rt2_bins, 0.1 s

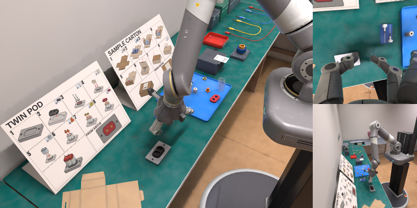R 487 61 93, 19 -19 -96, -45 -89 9, 34, tips 0 -31 175, 30 124 157, 0 26 178, -30 124 157. Camera 289 750 880, 23 -69 -68, -95 -31 -1

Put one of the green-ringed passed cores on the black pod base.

0 128 112 129 124 128 116 205 128 128 128 128 128 128 128 127 127 128 128 128
